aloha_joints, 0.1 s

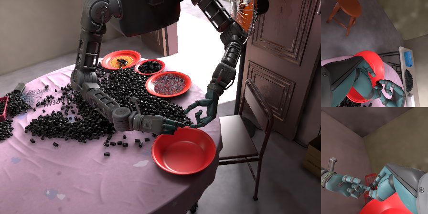R joints -5 27 -4 100 112 -32 -34, 544 -195 147, 32 86 -39, 86 -10 49, 3, tips 16 34 124, 16 60 125, 7 45 65, -10 42 58. L joints 46 16 -62 81 70 -42 98, 553 -153 159, -20 -97 -16, -69 2 73, 26, tips 15 -19 124, 15 -75 126, 6 -43 74, -10 -40 66. Torso joints 332. Base. Camera 1154 -585 807, -70 36 -62, 52 85 -9
[0.801, 0.275, -1.081, 1.420, 1.217, -0.733, 1.704, 0.27, 0.015, -0.019, 0.124, 0.015, -0.075, 0.126, 0.006, -0.043, 0.074, -0.010, -0.040, 0.066, -0.082, 0.473, -0.066, 1.738, 1.950, -0.553, -0.587, 0.03, 0.016, 0.034, 0.124, 0.016, 0.060, 0.125, 0.007, 0.045, 0.065, -0.010, 0.042, 0.058, 0.332, 0.000, 0.000, 0.000]

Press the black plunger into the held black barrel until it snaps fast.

[0.826, 0.270, -1.098, 1.412, 1.222, -0.767, 1.757, 0.27, 0.015, -0.018, 0.124, 0.015, -0.075, 0.126, 0.007, -0.043, 0.074, -0.010, -0.040, 0.066, -0.081, 0.447, -0.045, 1.738, 1.973, -0.581, -0.735, 0.00, 0.017, 0.040, 0.122, 0.016, 0.054, 0.124, 0.007, 0.045, 0.065, -0.010, 0.043, 0.057, 0.331, 0.000, 0.000, 0.000]
